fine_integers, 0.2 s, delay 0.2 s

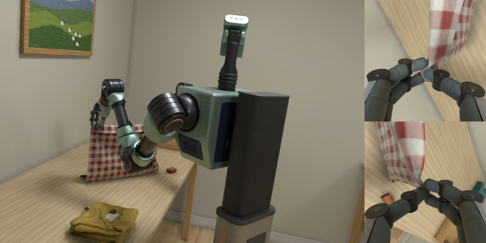R 611 -169 288, 59 10 -80, 81 -4 59, 0, tips 0 -6 142, 12 6 145, -12 6 144. L 627 183 287, 58 -3 -81, -81 5 -58, 0, tips 0 6 143, 12 -6 144, -12 -7 144. Base. Camera -729 905 646, 72 -66 -19, -65 -75 12
61057,-16882,28778,19036,18899,7211,0,0,-591,14228,1152,650,14477,-1151,599,14426,62736,18299,28732,-18169,19198,-6150,0,0,577,14254,1151,-550,14394,-1152,-680,14399,0,0,0

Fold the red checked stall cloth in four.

58707,-16782,26593,18403,19677,7467,0,0,1188,13176,1152,-857,13739,-1152,-868,13716,60396,18435,26537,-17934,19793,-6176,23,0,-1228,13164,1152,837,13698,-1152,695,13776,12,-5,-1
